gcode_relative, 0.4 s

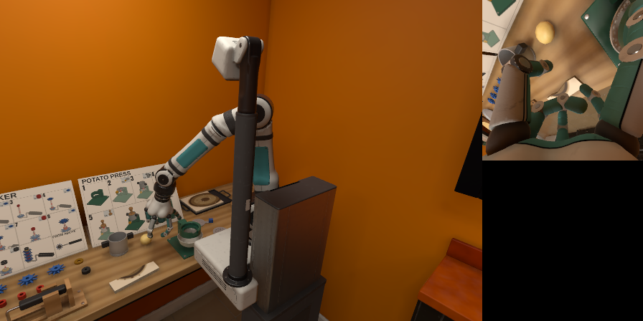R 368 279 130, 21 17 -96, -97 13 -18, 63, tips 0 -39 147, 112 -37 129, 24 33 147, -23 31 147, 20 7 93. Base. Camera -554 590 767, 74 -59 -34, -61 -79 5

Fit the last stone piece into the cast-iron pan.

G91 G1 X-55.7 Y75.1 Z-31.1 A-7.8 B8.4 C11.3 S63.1
